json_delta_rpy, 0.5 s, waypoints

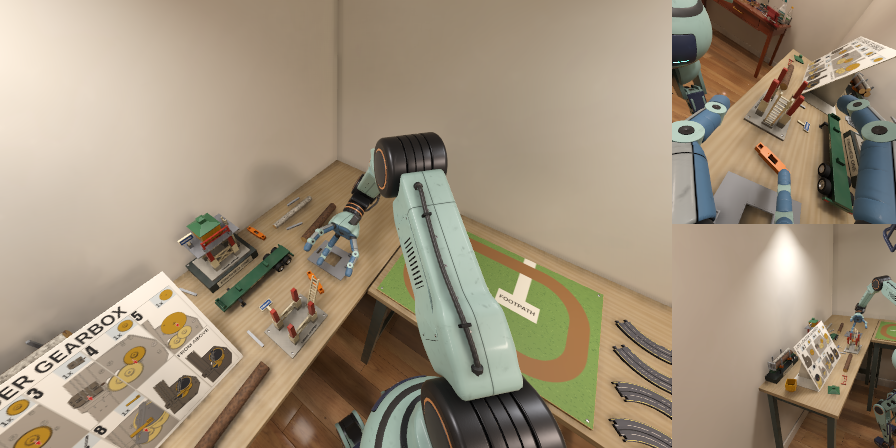R 410 14 124, -49 80 -34, 86 51 -2, 131, tips 0 -74 147, 63 37 147, -63 37 147. Base. Camera 41 174 719, 59 -31 -74, -46 -89 0

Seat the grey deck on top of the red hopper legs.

{"arm": {"position": {"x": 25.3, "y": -27.9, "z": -18.2}, "rotation": {"roll": -31.1, "pitch": -16.9, "yaw": 3.3}, "grip": 0.95, "thumb": {"thumb_x": 0.0, "thumb_y": -1.4, "thumb_z": -0.1}, "index": {"index_x": 1.8, "index_y": 1.0, "index_z": -0.3}, "middle": {"middle_x": -2.0, "middle_y": 1.0, "middle_z": -0.3}}}
